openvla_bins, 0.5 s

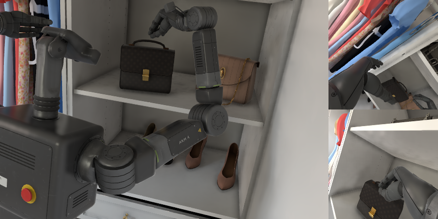R -41 -268 988, -62 48 62, -20 -86 47, 0, tips 15 39 123, 20 53 126, 4 53 125, -13 53 122, -28 55 110. L -371 -273 871, 86 -6 51, 50 27 -82, 96, tips 15 12 123, 21 -106 124, 4 -106 125, -13 -107 122, -28 -104 102. Camera 754, 10 -93 -35

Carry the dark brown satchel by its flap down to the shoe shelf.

135 105 165 128 178 141 163 128 111 128 128 147 127 128 145 127 128 146 127 130 148 126 128 128 128 128 128 128 255 128 128 128 128 128 128 128 128 128 128 128 128 128 128 128
